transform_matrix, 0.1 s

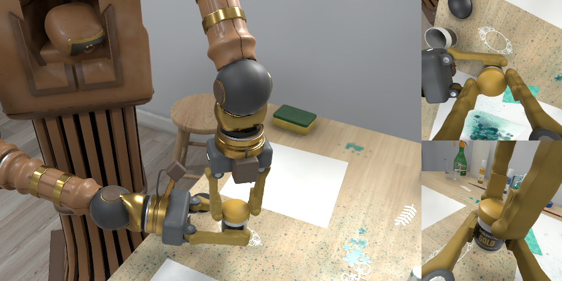R 543 238 821, 34 93 -11, 94 -34 0, 34. L 539 229 863, -1 0 -100, 7 100 -1, 44. Camera 981 66 1314, -79 22 -57, 27 96 0
right matrix: 0.038 0.940 0.340 0.543 0.101 -0.342 0.934 0.238 0.994 -0.001 -0.108 0.821; gripper: 0.034
left matrix: -0.997 0.073 -0.009 0.539 0.073 0.997 -0.005 0.229 0.009 -0.005 -1.000 0.863; gripper: 0.044

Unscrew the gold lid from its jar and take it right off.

right matrix: 0.043 0.939 0.340 0.542 0.105 -0.343 0.933 0.237 0.993 -0.004 -0.114 0.821; gripper: 0.000
left matrix: -0.836 -0.549 0.002 0.539 -0.549 0.836 0.000 0.231 -0.002 -0.001 -1.000 0.863; gripper: 0.036
